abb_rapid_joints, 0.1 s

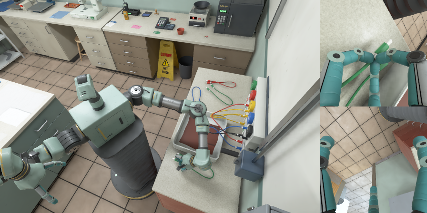R joints 164 69 -107 123 -109 161 117, 218 -345 440, 0 0 -100, 57 82 0, 142, tips 0 -82 147, 71 41 147, -71 41 147. L joints 83 37 -107 82 151 -104 90, 419 204 35, -55 -18 -82, -78 -25 58, 5, tips 0 13 130, 9 -3 132, -8 -2 132. Torso joints 435. Base. Camera 679 -77 1132, -50 35 -79, 66 75 -8
T_ROB_R: MoveAbsJ [163.9,69.2,-107.1,123.1,-108.8,161.3,116.8], vmax, fine, tool0;
T_ROB_R: g_MoveTo 142.1;
T_ROB_R: Set_thumb [0.0,-81.8,146.7];
T_ROB_R: Set_index [70.7,40.8,146.7];
T_ROB_R: Set_middle [-70.7,40.8,146.7];
T_ROB_L: MoveAbsJ [83.0,37.2,-106.7,82.4,150.7,-103.6,89.6], vmax, fine, tool0;
T_ROB_L: g_MoveTo 4.6;
T_ROB_L: Set_thumb [0.0,12.9,130.1];
T_ROB_L: Set_index [9.2,-3.1,132.2];
T_ROB_L: Set_middle [-7.9,-2.3,132.4];
Set_torso [434.8];
Set_base [0.0,0.0,0.0];

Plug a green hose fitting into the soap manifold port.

T_ROB_R: MoveAbsJ [163.8,69.2,-107.1,123.1,-108.8,161.3,116.8], vmax, fine, tool0;
T_ROB_L: MoveAbsJ [85.9,39.3,-107.2,90.6,151.2,-101.9,94.3], vmax, fine, tool0;
T_ROB_L: g_MoveTo 0.0;
T_ROB_L: Set_thumb [0.0,11.4,129.7];
T_ROB_L: Set_index [1.2,-1.1,128.2];
T_ROB_L: Set_middle [-0.1,0.0,127.4];
Set_base [0.1,0.0,0.0];
